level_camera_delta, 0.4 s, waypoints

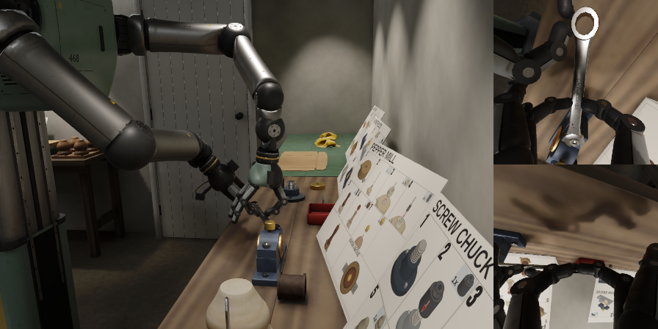R -10 358 1110, 65 76 -1, -12 11 99, 4, tips 0 -12 129, 23 102 129, 0 9 130, -23 102 130. L 25 359 1018, -13 99 -1, 97 13 21, 11, tips 0 17 129, 23 -77 145, 0 -12 131, -23 -78 145. Base. Camera 435, -1 21 98, 100 4 0

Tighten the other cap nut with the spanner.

R510500502500503500509t500499500i500500500m500508505r500502498 L503500502500502500489t500493496i500500500m500514491r500500500 B500500500
